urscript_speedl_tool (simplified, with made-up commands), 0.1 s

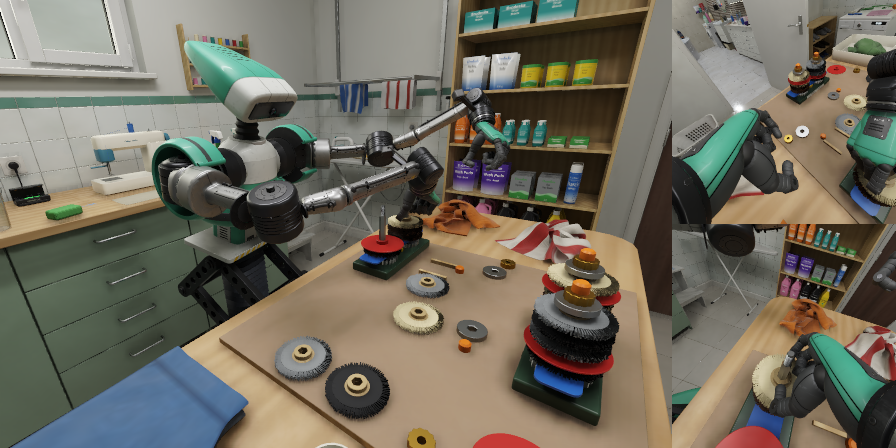R 180 301 847, -31 90 29, 63 -4 78, 23, tips 16 20 106, 16 74 108, 6 44 73, -10 40 64, -21 38 57. L 369 183 860, -37 91 -20, -46 1 89, 24, tips 16 -20 107, 16 -74 108, 6 -43 74, -10 -40 66, -21 -39 60. Base. Camera 413, -1 35 94, 100 3 0

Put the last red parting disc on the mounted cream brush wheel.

right: speedl(in_tool([0.072, 0.000, -0.165, 0.00, 0.00, 0.00]), a=5)
right: rq_move(192)
right: set_thumb([0.000, 0.000, 0.000])
right: set_index([0.000, 0.000, 0.000])
right: set_middle([0.000, 0.000, 0.000])
right: set_ring([0.000, 0.000, 0.000])
right: set_little([0.000, 0.000, 0.000])
left: speedl(in_tool([0.000, 0.000, 0.000, 0.00, 0.00, 0.00]), a=5)
left: rq_move(192)
left: set_thumb([0.000, 0.000, 0.000])
left: set_index([0.000, 0.000, 0.000])
left: set_middle([0.000, 0.000, 0.000])
left: set_ring([0.000, 0.000, 0.000])
left: set_little([0.000, 0.000, 0.000])
set_base([0.000, 0.000, 0.00])
